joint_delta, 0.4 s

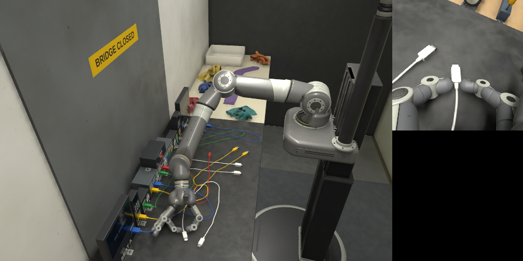R joints -1 79 46 84 -3 31 -26, 511 504 11, -23 70 -68, 91 40 11, 10, tips 0 -19 158, 30 114 165, 0 14 160, -30 123 158. Torso joints 868. Camera 225 1206 1047, 24 -78 -58, -96 -27 -3

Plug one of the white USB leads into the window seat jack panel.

R504407492589555426599490t500511494i500496503m500484491r500492506
